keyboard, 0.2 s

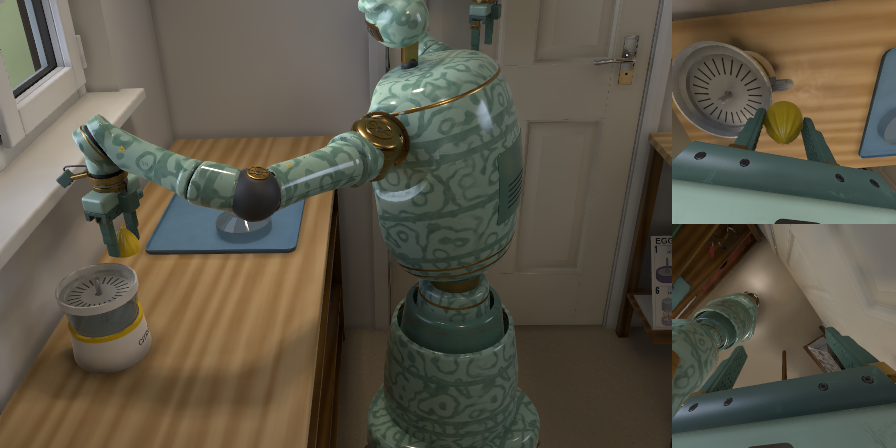R 385 546 1954, 0 100 0, 47 0 88, 110. L -433 662 1135, 0 100 2, 37 -2 93, 50. Base. Camera 1651, -2 49 87, 100 5 0

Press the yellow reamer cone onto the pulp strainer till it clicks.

L> a7 r3 s15 q1 x10
